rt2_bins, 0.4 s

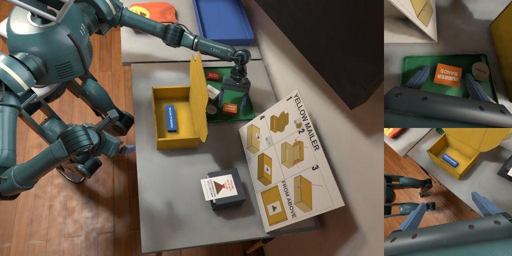R 429 -192 231, 1 57 -82, 100 0 1, 110. L 659 274 33, 21 -54 -82, -93 -36 0, 84. Base. Camera 767 -522 1060, -16 50 -85, 87 48 12

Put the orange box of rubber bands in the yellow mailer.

0 128 128 128 128 128 128 0 128 128 123 128 128 128 61 128 128 128
